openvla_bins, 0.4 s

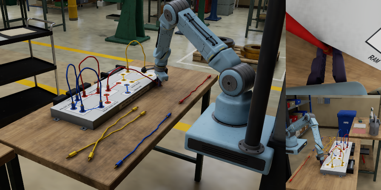R 89 -70 1744, -7 83 55, -35 -54 77, 12. Base. Camera 685, 1 -91 -42

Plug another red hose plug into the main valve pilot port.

127 112 121 123 126 137 1 128 128 128
